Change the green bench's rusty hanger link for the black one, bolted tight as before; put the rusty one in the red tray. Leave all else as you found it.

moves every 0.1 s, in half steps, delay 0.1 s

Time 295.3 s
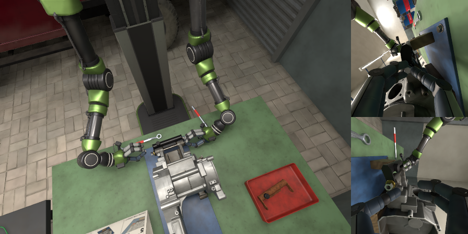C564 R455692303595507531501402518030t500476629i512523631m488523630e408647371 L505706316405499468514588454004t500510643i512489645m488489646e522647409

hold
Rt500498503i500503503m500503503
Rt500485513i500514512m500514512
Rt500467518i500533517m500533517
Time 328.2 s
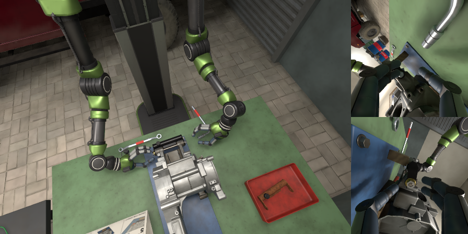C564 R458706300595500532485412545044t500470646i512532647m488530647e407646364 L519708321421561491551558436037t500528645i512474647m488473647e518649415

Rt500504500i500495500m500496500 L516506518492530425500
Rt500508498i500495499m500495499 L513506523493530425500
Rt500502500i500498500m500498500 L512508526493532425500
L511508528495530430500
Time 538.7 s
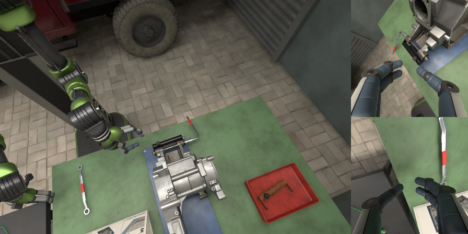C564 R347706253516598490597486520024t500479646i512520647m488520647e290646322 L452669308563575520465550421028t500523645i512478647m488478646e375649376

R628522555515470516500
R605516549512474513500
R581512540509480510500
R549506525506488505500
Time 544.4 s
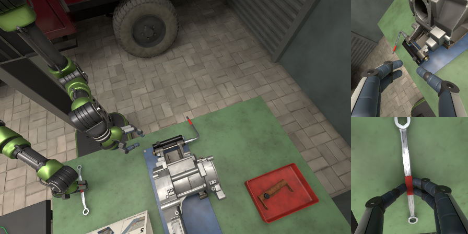C564 R373720264505600502592495538008t500487644i512513646m488513646e318632311 L452669308562575520465550421028t500523645i512478647m488478646e375649376

R498496501500502500500
R498496501
hold
hold
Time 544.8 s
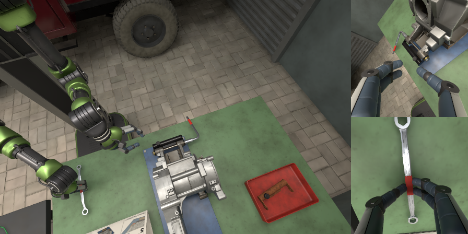C564 R373719263505600502593495537008t500487644i512513646m488513646e317632311 L452669308562575520465550421028t500523645i512478647m488478646e375649376

hold
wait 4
R498496501500488500500
R500496500500476500500
R502494499500460500500
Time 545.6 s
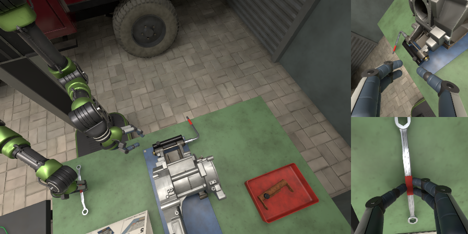C564 R373719263505600502592495540008t500487644i512513646m488513646e317632311 L452669308562575520465550421028t500523645i512478647m488478646e375649376

R503492497500448500500
R503492497497438499500
R503492497497434499500
R501494497497432499500
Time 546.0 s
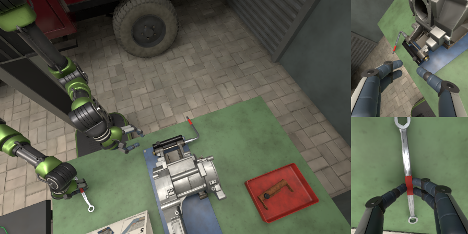C564 R374718263504600504576495565008t500487644i512513646m488513646e315635314 L452669308562575520465550421028t500523645i512478647m488478646e375649376

R503494497500432500500
R505494496500432500500
R505496496500432500500
R505496496499432498500
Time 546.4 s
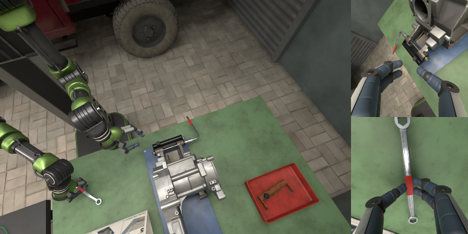C564 R375718262502600505545495589008t500487644i512513646m488513646e310638317 L452669308562575520465550421028t500523645i512478647m488478646e375649376

R503498497499434498500
R503500497499434498500
R503500497497434499500
R503502497499432498500
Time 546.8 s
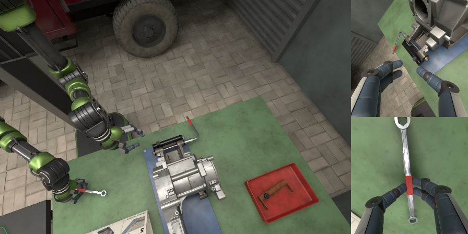C564 R376718262500600506508494600008t500487644i512513646m488513646e305640319 L452669308562575520465550421028t500523645i512478647m488478646e375649376

R503502497499432498500
R503504497499432498500
R503504497499434498500
R503504497499438498500
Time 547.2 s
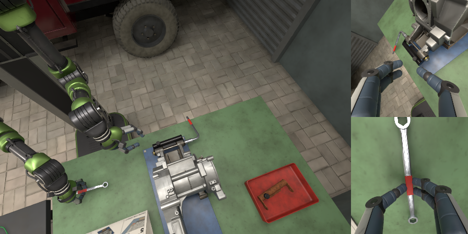C564 R377719261498600505469495595008t500487644i512513646m488513646e301642320 L452669308562575520465550421028t500523645i512478647m488478646e375649376

R501504497500442500500
R501504497498452501500
R501504497498462501500t500509497i500491497
R500506500499476498500
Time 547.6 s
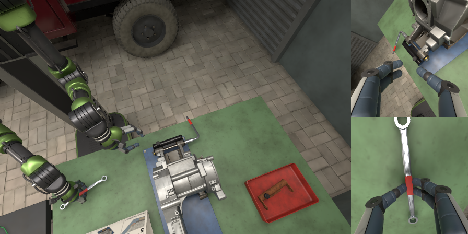C564 R377720260496600504441495580008t500487644i512513646m488513646e300643320 L452669308562575520465550421028t500523645i512478647m488478646e375649376

R500508500
R498508501
R498508501500500500500t500507497i500493497m500495498
Rt500502499i500498499m500498499
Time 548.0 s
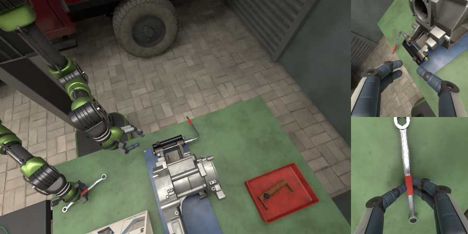C564 R377721260497600504434495575008t500487644i512512646m488513646e299643320 L452669308562575520465550421028t500523645i512478647m488478646e375649376

Rt500499500i500501500m500501500
Rt500498500i500502500m500502500
Rt500497500i500503500m500503500
Rt500497500i500503500m500503500
Ri500503500
